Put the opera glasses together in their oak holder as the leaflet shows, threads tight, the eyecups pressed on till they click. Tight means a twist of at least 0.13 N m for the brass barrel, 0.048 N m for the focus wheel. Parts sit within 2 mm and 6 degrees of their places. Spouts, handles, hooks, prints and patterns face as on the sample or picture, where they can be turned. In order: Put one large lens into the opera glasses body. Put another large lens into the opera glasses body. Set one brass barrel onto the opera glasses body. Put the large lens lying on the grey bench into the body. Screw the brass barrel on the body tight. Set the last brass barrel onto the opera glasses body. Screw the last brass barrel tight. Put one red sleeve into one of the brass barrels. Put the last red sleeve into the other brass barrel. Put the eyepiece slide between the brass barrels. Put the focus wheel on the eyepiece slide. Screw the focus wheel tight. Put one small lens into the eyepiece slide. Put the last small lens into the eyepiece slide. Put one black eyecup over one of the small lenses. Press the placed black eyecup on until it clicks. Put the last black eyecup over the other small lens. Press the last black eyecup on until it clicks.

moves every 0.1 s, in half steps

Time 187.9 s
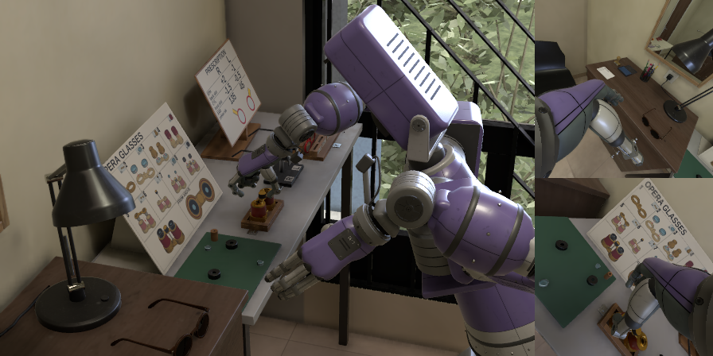C529 R489769710500599517400500501034t516513613i516578610m506543574r490540566e575716747 L507701541462567564574480565096t515512623i521394624m504394625r487393622e612695511

R505540416528448503500t501512493i501490497
R504540419527448505500t501510497i501494499
R505542421526448508500t500504499i501495500
R506542422525450511500
R508542426523454511500i500498500
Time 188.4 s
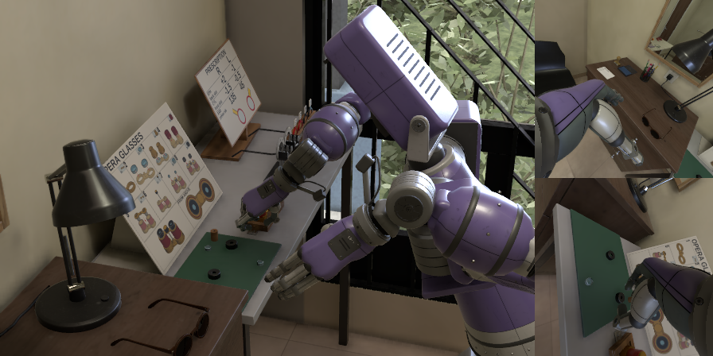C529 R490779690482591537410500457018t517524606i517569608m506543574r490540566e563720744 L507701541462567564574480565096t515512623i521394624m504394625r487393622e612695511

R506538438518460511500
R505534454513468509500t501503500e473514488
R504528470508478507500t500501500i500497499e483510492
R501520482504488505500t500499500i500499500
Rt500501500i500499500
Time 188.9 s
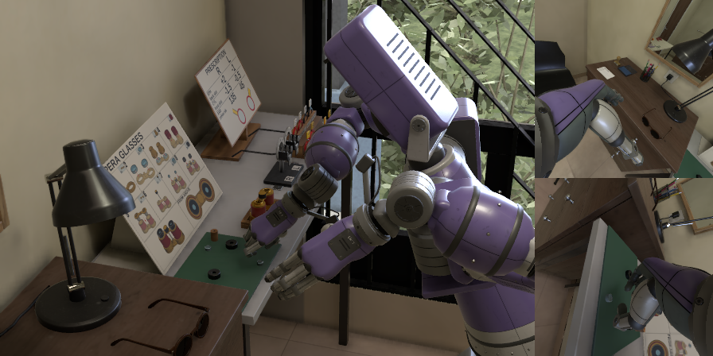C529 R490787679466585540423500436016t517524606i517567607m506543574r490540566e556724741 L507701541462567564574480565096t515512623i521394624m504394625r487393622e612695511

Ri500501500
Ri500501500
hold
R500502500
R500508500
R500518500
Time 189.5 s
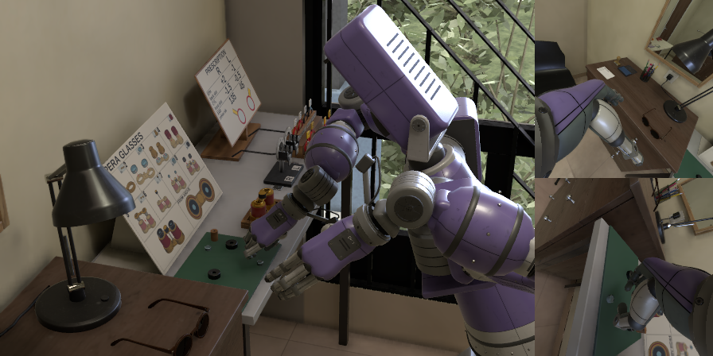C529 R490788679466585540424500436015t517526606i517568608m506543574r490540566e556725741 L507701541462567564574480565096t515512623i521394624m504394625r487393622e612695511

R500530500
R502534499500498500500
R501530502
R501518502
R500508500
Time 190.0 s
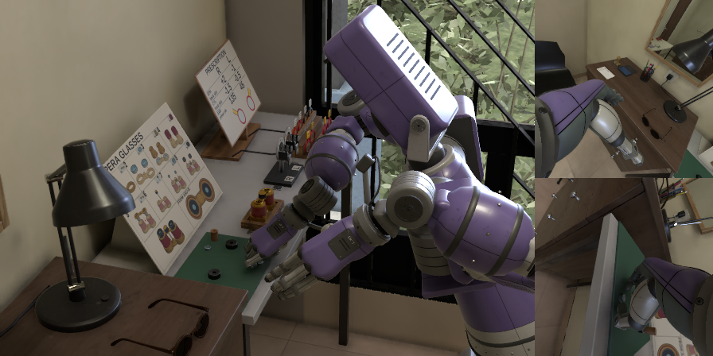C529 R490795679466585540424500435015t517526606i517568608m506543574r490540566e556728740 L507701541462567564574480565096t515512623i521394624m504394625r487393622e612695511

hold
hold
R500500500t500504500i500496500
Ri500495500
Rt501504500
Ri501495500
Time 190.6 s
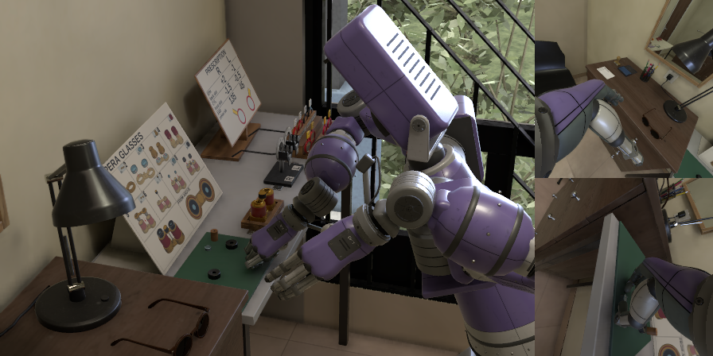C529 R490795679466585540424500435009t517529606i518564608m506543574r490540566e556728740 L507701541462567564574480565096t515512623i521394624m504394625r487393622e612695511

Rt500502500i500495500
Rt500502500i501495500
Rt500503500i501495500
Rt500503500i501495500
Rt500500499i500499500
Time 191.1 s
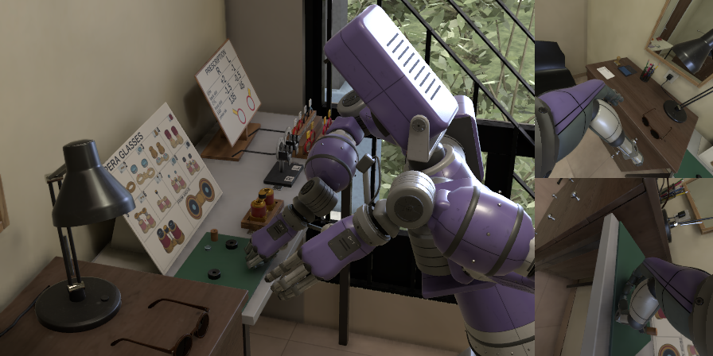C529 R490795679466585540424500435004t518532607i519558609m506543574r490540566e556728740 L507701541462567564574480565096t515512623i521394624m504394625r487393622e612695511

Rt500501499i500497498m500500499r500500499
R500498500t500503498i500497497m500500497r500500497
R500488500
R499470503t501504498i501495498m500500497r500500497
R501444513500502500500m500500497r500500497
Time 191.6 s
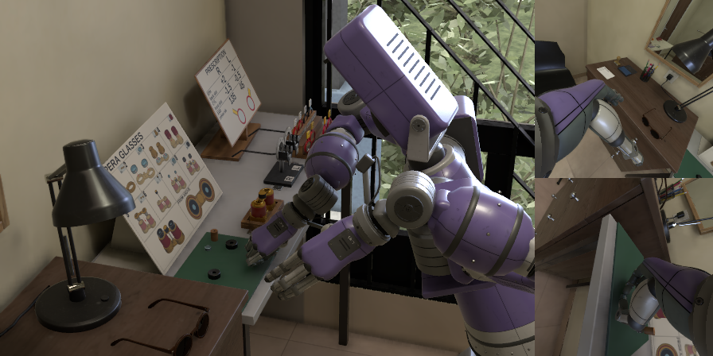C529 R490792679466585540424500435003t518533607i518559608m506543571r490540563e556727741 L507701541462567564574480565096t515512623i521394624m504394625r487393622e612695511

R502426532500504500500t500503498m500500497
R505424564500508500500m500500497r500500497
R507434596500512500500
R510454617499514498500m500500497r500501498
R510474626500516500500
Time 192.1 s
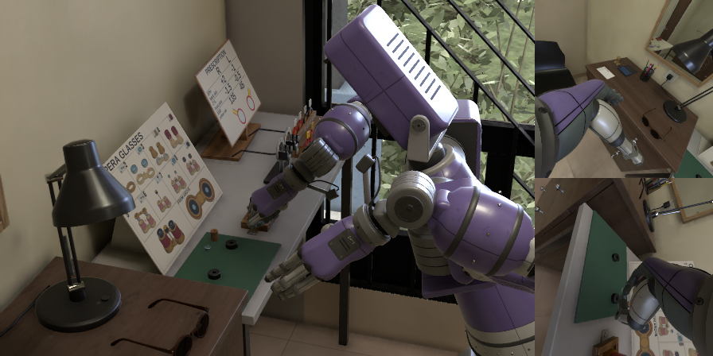C529 R492776697469585542419500441003t518533607i518558609m506543566r490541559e575719747 L507701541462567564574480564096t515512623i521394624m504394625r487393622e612695511

R508486633500516500500
R509494630500516500500m500501499r500501499
R509500630500516500500
R510506626502516499500
R507514607502514499500
